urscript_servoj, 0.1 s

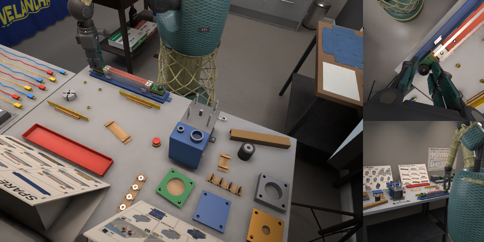R joints 166 12 -47 136 6 -26 -136, 366 -548 71, 0 0 -100, 99 -12 0, 33. Torso joints 550. Base. Camera 1212 -364 668, -60 18 -78, 19 98 8
servoj([2.8930, 0.2085, -0.8191, 2.3703, 0.0973, -0.4513, -2.3771])
rq_move(180)
set_torso([0.550])
set_base([0.000, 0.000, 0.0000])

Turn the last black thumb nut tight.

servoj([2.9364, 0.2452, -0.7971, 2.3732, -0.0591, -0.4441, -2.5553])
set_base([0.000, 0.000, -0.0002])
